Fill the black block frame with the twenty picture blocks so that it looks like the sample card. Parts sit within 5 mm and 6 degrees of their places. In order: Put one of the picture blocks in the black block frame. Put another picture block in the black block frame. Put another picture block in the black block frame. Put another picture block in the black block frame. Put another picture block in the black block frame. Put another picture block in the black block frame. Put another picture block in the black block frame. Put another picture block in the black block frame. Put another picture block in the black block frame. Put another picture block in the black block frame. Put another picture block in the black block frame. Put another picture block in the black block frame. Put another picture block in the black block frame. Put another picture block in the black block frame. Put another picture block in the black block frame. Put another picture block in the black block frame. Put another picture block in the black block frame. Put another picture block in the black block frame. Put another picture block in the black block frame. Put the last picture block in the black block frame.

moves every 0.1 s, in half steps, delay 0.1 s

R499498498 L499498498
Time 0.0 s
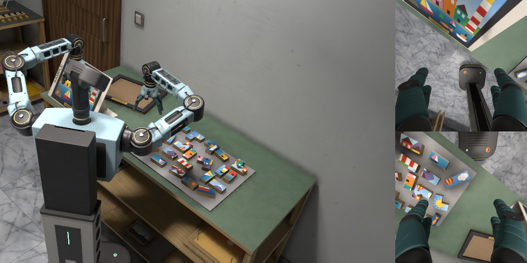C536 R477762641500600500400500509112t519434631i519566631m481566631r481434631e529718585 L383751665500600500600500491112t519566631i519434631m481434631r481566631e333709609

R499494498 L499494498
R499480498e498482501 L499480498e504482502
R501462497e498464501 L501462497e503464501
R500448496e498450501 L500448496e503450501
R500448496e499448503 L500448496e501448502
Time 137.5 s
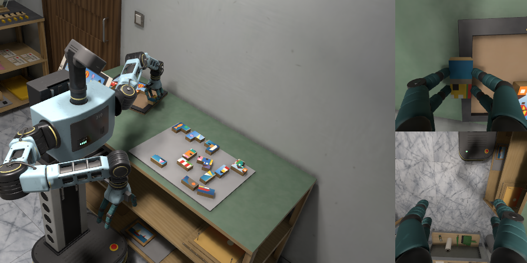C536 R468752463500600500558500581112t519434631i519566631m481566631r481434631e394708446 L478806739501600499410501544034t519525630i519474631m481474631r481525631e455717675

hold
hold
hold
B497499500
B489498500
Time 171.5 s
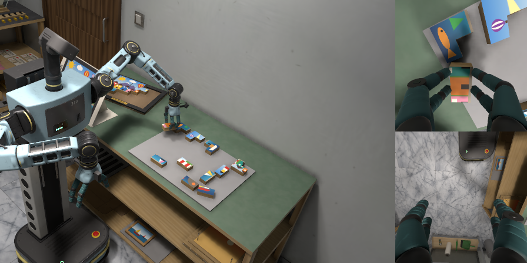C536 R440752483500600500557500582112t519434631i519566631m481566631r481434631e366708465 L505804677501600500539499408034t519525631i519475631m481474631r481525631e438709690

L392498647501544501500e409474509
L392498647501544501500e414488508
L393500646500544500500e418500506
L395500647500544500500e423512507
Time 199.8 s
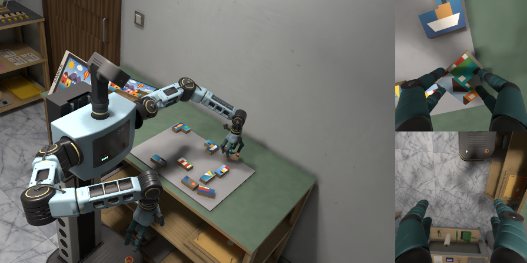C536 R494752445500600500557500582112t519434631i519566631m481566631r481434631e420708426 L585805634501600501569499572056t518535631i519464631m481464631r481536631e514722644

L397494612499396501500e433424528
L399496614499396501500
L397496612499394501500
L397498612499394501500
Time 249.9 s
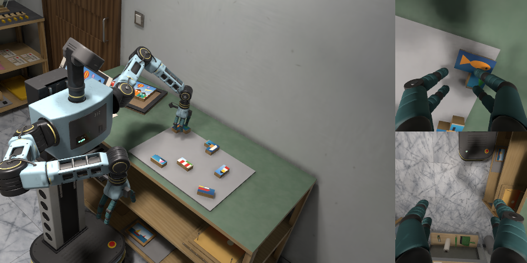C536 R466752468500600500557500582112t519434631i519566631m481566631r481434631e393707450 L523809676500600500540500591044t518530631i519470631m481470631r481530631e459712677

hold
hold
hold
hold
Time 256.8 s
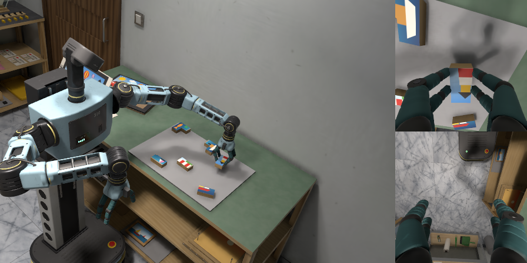C536 R466752468500600500557500582112t519434631i519566631m481566631r481434631e392708450 L578805615499600497594500466035t518525631i519475631m481474631r481525631e506737645

L456492613499398501500
L455494615499396501500
L455494615500396503500
L455496615501396501500
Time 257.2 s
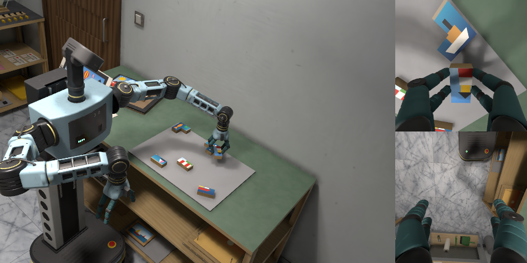C536 R466752468500600500557500582112t519434631i519566631m481566631r481434631e393708450 L571805635501600497596500527035t518525631i519475631m481474631r481525631e498733657

L455496615500396500500
L456498616500396500500
L456498616500396500500
L456496616499396501500
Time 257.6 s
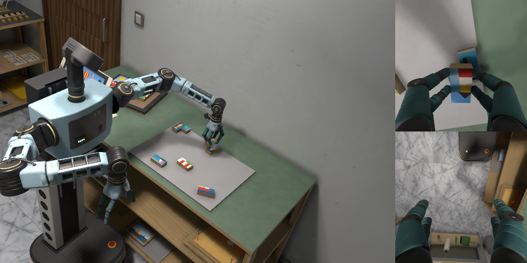C536 R466752468500600500557500582112t519434631i519566631m481566631r481434631e393708450 L564805653503600498567500575035t518525631i519475631m481474631r481525631e490728665

L455496615500396503500
L455498615500396503500
L456498613501396501500
L457500615500394500500
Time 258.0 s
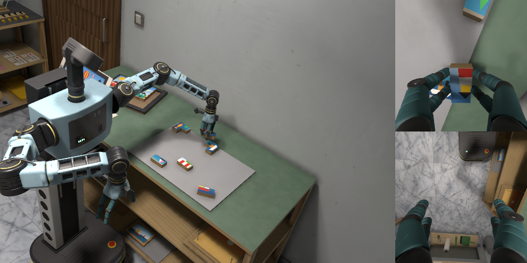C536 R466752468500600500557500582112t519434631i519566631m481566631r481434631e393708450 L558805668502600499523501597035t518525631i519475631m481474631r481525631e484724669

L457500615500394500500e478492515
L456500616500396500500e478496512
L456500616500396500500
L456502616501396501500
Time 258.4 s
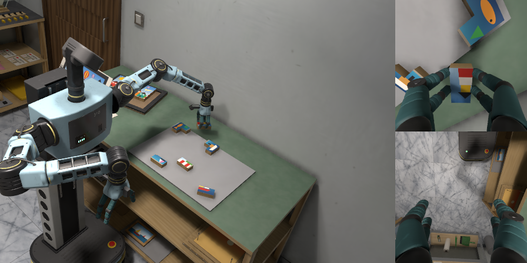C536 R466752468500600500557500582112t519434631i519566631m481566631r481434631e393708450 L551805689502600500460501592035t518525631i519475631m481474631r481525631e480722672

L456502613501398501500
L461502604501406501500
L464502592501416501500
L473502570503436500500
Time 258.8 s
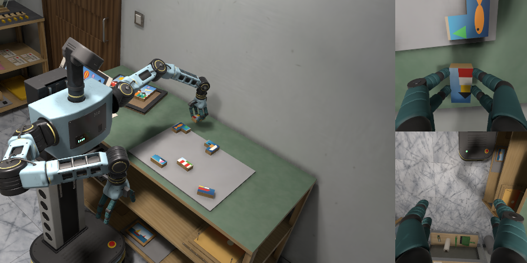C536 R466752468500600500557500582112t519434631i519566631m481566631r481434631e393708450 L545806704501600501423501563035t518525631i519475631m481474631r481525631e481724671

L479502550501454499500
L488502528501474499500
hold
hold
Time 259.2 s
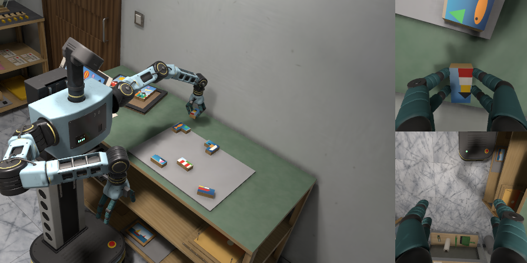C536 R466752468500600500557500582112t519434631i519566631m481566631r481434631e393708450 L542806712501600501409501542035t518525631i519475631m481474631r481525631e482725670

hold
hold
hold
B494501500
B484502500
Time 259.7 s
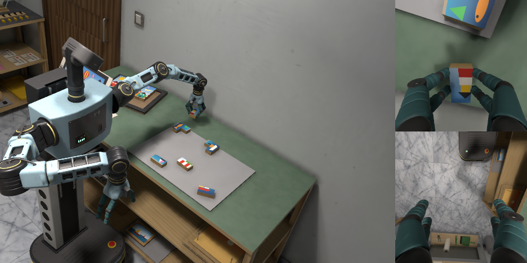C536 R466752468500600500557500582112t519434631i519566631m481566631r481434631e392708450 L542807712501600502409501541035t518525631i519475631m481474631r481525631e482725671

B472503500
B462505500
B452506500
B444507500
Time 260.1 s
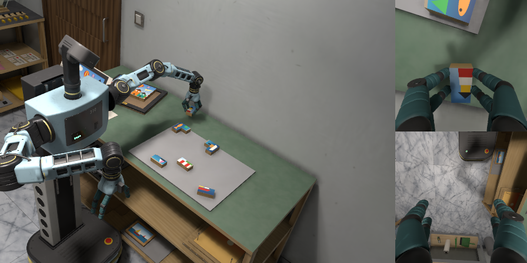C536 R457752477500600500557500582112t519434631i519566631m481566631r481434631e380708460 L533806721501600502409500541035t518525631i519475631m481474631r481525631e470725681

B438508500
B435509500
B432509500
B432509500
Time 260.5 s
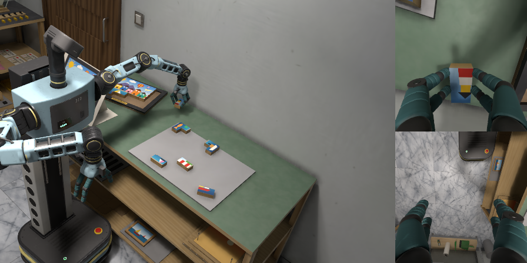C536 R437752494500600500557500582112t519434631i519566631m481566631r481434631e361708478 L513807739501600501409501541035t518525631i519475631m481474631r481525631e450725699

B434508500
B439508500
B444507501
B452506501
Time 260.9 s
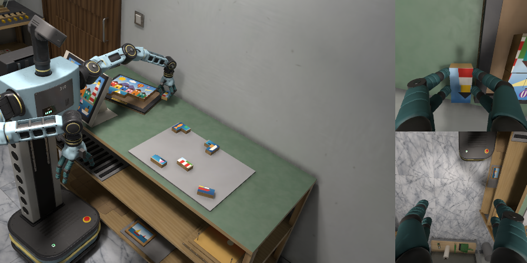C536 R417752513500600500557500582112t519434631i519566631m481566631r481434631e341708496 L493806757501600501409501541035t518525631i519475631m481474631r481525631e431725717

B462505500
B473504499
B484502500
L502498496
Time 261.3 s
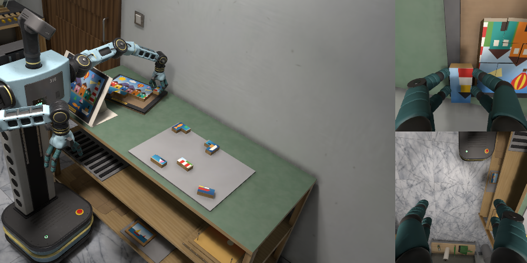C536 R405752523500600500557500582112t519434631i519566631m481566631r481434631e332708504 L481807767502600501409501541035t518525631i519475631m481474631r481525631e421725725

hold
hold
hold
hold
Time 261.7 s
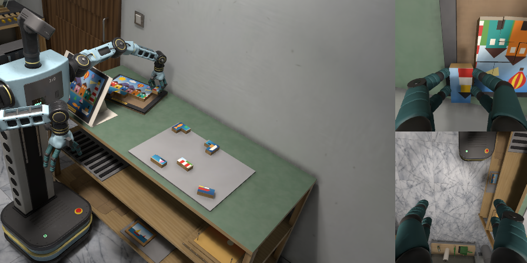C536 R406752522499600500557500582112t519434631i519566631m481566631r481434631e332708504 L482807767501600502409500541035t518525631i519475631m481474631r481525631e421725725

hold
hold
hold
hold
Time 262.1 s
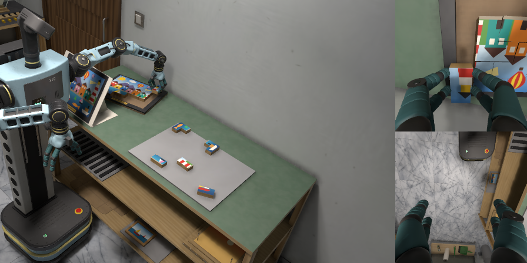C536 R406752523500600500557500582112t519434631i519566631m481566631r481434631e332708504 L481807767501600502409501541035t518525631i519475631m481474631r481525631e421725725

L494500500
L490502501
L484506501
L486508500
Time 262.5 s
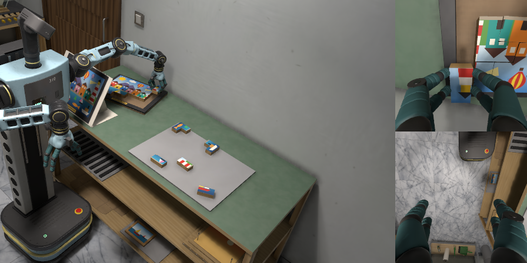C536 R406752523500600500557500582112t519434631i519566631m481566631r481434631e332708504 L480807767501600502409501541035t518525631i519475631m481474631r481525631e421725725

L489508500
L493508498
L496510498
L497512500
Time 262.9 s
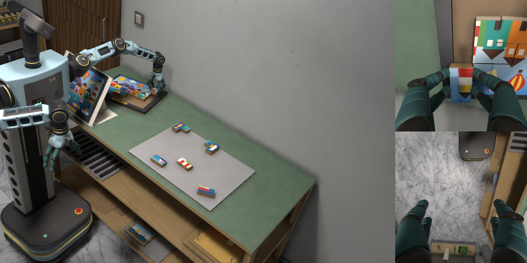C536 R406752523500600500557500582112t519434631i519566631m481566631r481434631e332708504 L479809767501600502409501541035t518525631i519475631m481474631r481525631e420725726

L497514500
L497512500
L496510501
L491506503
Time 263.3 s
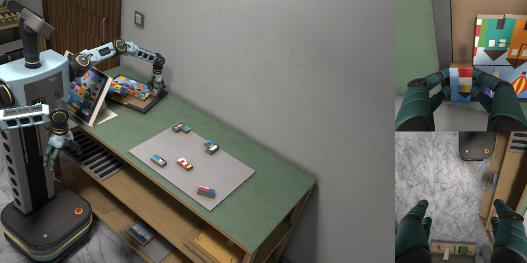C536 R406752523500600500557500582112t519434631i519566631m481566631r481434631e332708504 L479811767501600501409501541035t518525631i519475631m481474631r481525631e421726725

L490502504
hold
hold
L497498500
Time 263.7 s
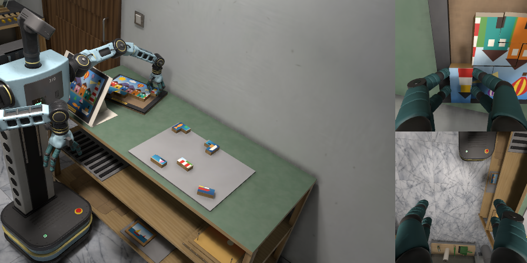C536 R406752523500600500557500582112t519434631i519566631m481566631r481434631e332708504 L479812768501600502409501541035t518525631i519475631m481474631r481525631e421726725

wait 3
Lt500495499i500508498m500507499r500493499
Lt500501500i500501500m500501500r500501500
Lt500502500i500498500m500498500r500502500
Lt500503500i500497500m500497500r500503500
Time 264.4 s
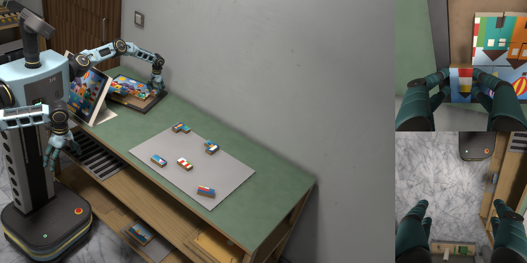C536 R406752523500600500557500582112t519434631i519566631m481566631r481434631e332708504 L479812768501600502409501541037t518526631i519474631m481474631r481526631e421726725

hold
Lr500501500
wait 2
L499490499t500501500r500501500
L499484496500502500500t500502500i500498500m500498500r500502500
